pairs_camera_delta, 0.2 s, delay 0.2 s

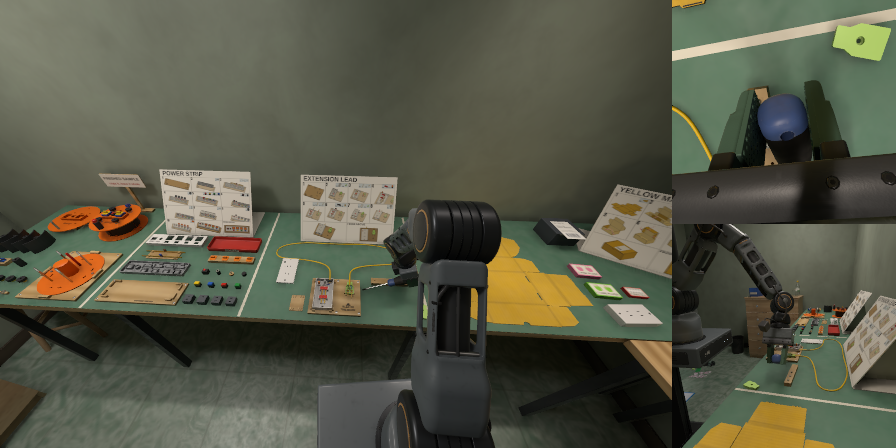R 266 190 783, 41 70 58, -5 65 -75, 33. Base. Camera 745, 0 -76 -66

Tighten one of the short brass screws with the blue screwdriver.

position x=-4 y=+0 z=+0 rotation rx=+0.1 ry=+0.8 rz=-0.4 grip=-13 | base forward=+0 left=+0 turn_left=+0.0
